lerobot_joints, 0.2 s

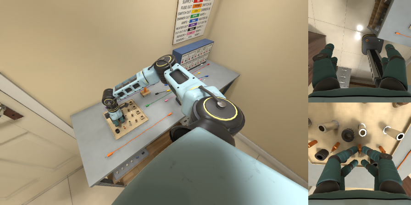R joints 85 41 -112 91 -92 60 59, 491 -176 31, 2 10 -100, -99 15 0, 6, tips 19 -11 131, 19 12 131, -19 11 131, -19 -12 131. L joints 135 67 -114 118 -67 98 -41, 391 270 327, 0 0 -100, 0 -100 0, 112, tips 19 66 131, 19 -66 131, -19 -66 131, -19 66 131. Torso joints 724. Base. Head -52 50. Camera 102 -60 620, 40 -51 -76, -78 -62 0
{"right_j1.pos": 85.1, "right_j2.pos": 40.9, "right_j3.pos": -112.0, "right_j4.pos": 91.0, "right_j5.pos": -91.5, "right_j6.pos": 60.0, "right_j7.pos": 59.0, "right_grip.pos": 6, "right_thumb_x.pos": 18.6, "right_thumb_y.pos": -10.9, "right_thumb_z.pos": 131.2, "right_index_x.pos": 18.6, "right_index_y.pos": 11.5, "right_index_z.pos": 131.4, "right_middle_x.pos": -18.6, "right_middle_y.pos": 10.6, "right_middle_z.pos": 130.8, "right_ring_x.pos": -18.6, "right_ring_y.pos": -11.5, "right_ring_z.pos": 130.6, "left_j1.pos": 134.8, "left_j2.pos": 67.0, "left_j3.pos": -114.1, "left_j4.pos": 117.9, "left_j5.pos": -67.1, "left_j6.pos": 97.9, "left_j7.pos": -41.1, "left_grip.pos": 100, "left_thumb_x.pos": 18.6, "left_thumb_y.pos": 66.1, "left_thumb_z.pos": 131.0, "left_index_x.pos": 18.6, "left_index_y.pos": -66.1, "left_index_z.pos": 131.0, "left_middle_x.pos": -18.6, "left_middle_y.pos": -66.1, "left_middle_z.pos": 131.0, "left_ring_x.pos": -18.6, "left_ring_y.pos": 66.1, "left_ring_z.pos": 131.0, "t1.pos": 723.5, "forward.pos": 0.0, "left.pos": 0.0, "turn_left.pos": 0.0, "pan.pos": -51.6, "tilt.pos": 49.5}

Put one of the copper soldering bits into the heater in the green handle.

{"right_j1.pos": 85.5, "right_j2.pos": 41.2, "right_j3.pos": -111.8, "right_j4.pos": 91.3, "right_j5.pos": -91.3, "right_j6.pos": 60.4, "right_j7.pos": 59.0, "right_grip.pos": 0, "right_thumb_x.pos": 18.6, "right_thumb_y.pos": -3.9, "right_thumb_z.pos": 128.2, "right_index_x.pos": 18.6, "right_index_y.pos": 0.5, "right_index_z.pos": 126.4, "right_middle_x.pos": -18.6, "right_middle_y.pos": 0.6, "right_middle_z.pos": 126.8, "right_ring_x.pos": -18.6, "right_ring_y.pos": -1.5, "right_ring_z.pos": 126.6, "left_j1.pos": 134.8, "left_j2.pos": 67.0, "left_j3.pos": -114.1, "left_j4.pos": 117.9, "left_j5.pos": -67.1, "left_j6.pos": 97.9, "left_j7.pos": -41.1, "left_grip.pos": 100, "left_thumb_x.pos": 18.6, "left_thumb_y.pos": 66.1, "left_thumb_z.pos": 131.0, "left_index_x.pos": 18.6, "left_index_y.pos": -66.1, "left_index_z.pos": 131.0, "left_middle_x.pos": -18.6, "left_middle_y.pos": -66.1, "left_middle_z.pos": 131.0, "left_ring_x.pos": -18.6, "left_ring_y.pos": 66.1, "left_ring_z.pos": 131.0, "t1.pos": 723.5, "forward.pos": 0.0, "left.pos": -0.1, "turn_left.pos": 0.0, "pan.pos": -51.5, "tilt.pos": 49.5}
